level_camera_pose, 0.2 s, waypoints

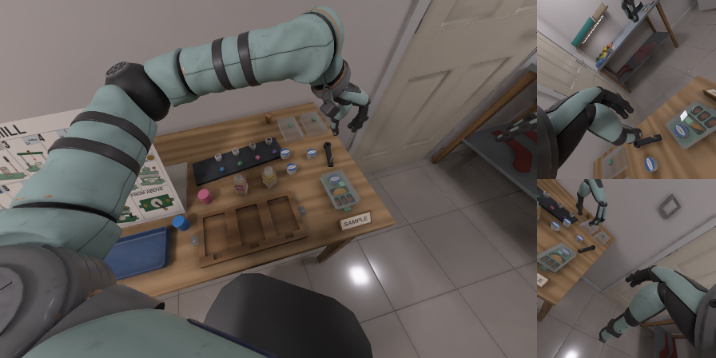R 381 229 169, 0 100 0, -11 0 99, 81, tips 13 -10 103, 20 88 104, 5 89 105. L 155 286 317, 4 100 1, -95 4 -32, 28, tips 13 -20 104, 21 -60 105, 5 -61 106. Base. Head 17 46. Camera 470, -5 84 55, 100 6 0
R595557292500600500489500599081t500500500i500500500m500500500 L539572329504600501405504468028t500500500i500500500m500500500 B500500500 E500500

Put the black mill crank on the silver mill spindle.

L540580339505600501402505483030t500501500
